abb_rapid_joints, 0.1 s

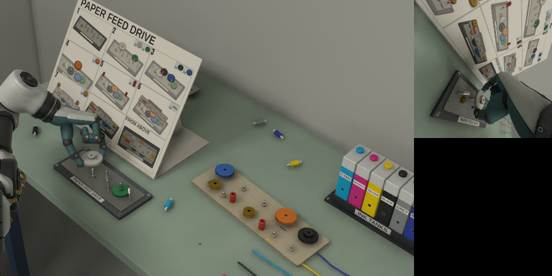R joints 52 -5 35 -52 -94 54, 573 -309 51, -46 -29 -84, 50 -86 3, 27, tips 14 17 124, 16 73 126, 7 45 63, -10 43 56, -22 42 51. Torso joints 348. Base. Camera -583 -401 1042, 77 -11 -63, -11 -99 5
MoveAbsJ [52.1,-5.4,35.1,-52.2,-93.9,53.8], vmax, fine, tool0;
g_MoveTo 27.3;
Set_thumb [13.9,16.9,124.2];
Set_index [15.6,73.3,125.6];
Set_middle [6.5,45.2,62.6];
Set_ring [-10.0,43.1,56.3];
Set_little [-22.2,41.7,51.4];
Set_torso [348.1];
Set_base [0.0,0.0,0.0];

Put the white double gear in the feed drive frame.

MoveAbsJ [52.2,-5.4,34.8,-52.2,-93.8,53.9], vmax, fine, tool0;
g_MoveTo 12.6;
Set_thumb [14.5,27.8,122.8];
Set_index [16.3,61.9,123.5];
Set_middle [6.5,45.2,62.5];
Set_ring [-10.1,42.7,56.4];
Set_little [-21.9,41.7,51.4];
Set_base [0.2,0.1,0.0];
